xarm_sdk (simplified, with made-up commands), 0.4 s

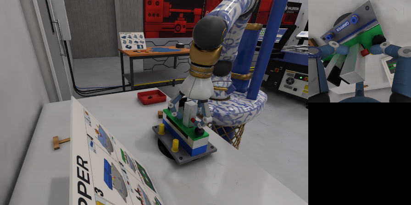R 525 163 127, -2 -9 -100, 98 20 -4, 47, tips 0 -32 132, 27 16 133, -28 16 132. Base. Camera 899 411 394, -60 -67 -44, -75 66 2
arm.set_servo_cartesian([525.0, 162.6, 126.8, -177.6, 5.1, 101.9])
arm.set_gripper_position(283)
arm.move_thumb(0.0, -31.6, 132.3)
arm.move_index(27.2, 15.7, 132.8)
arm.move_middle(-27.6, 16.1, 132.3)
base.move(0.0, 0.0, 0.0)

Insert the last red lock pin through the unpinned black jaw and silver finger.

arm.set_servo_cartesian([526.5, 167.7, 161.7, -177.6, 5.1, 101.9])
arm.set_gripper_position(285)
arm.move_thumb(0.0, -32.3, 132.2)
arm.move_index(26.8, 16.0, 132.7)
arm.move_middle(-27.7, 16.2, 132.2)
base.move(0.0, 0.1, 0.0)
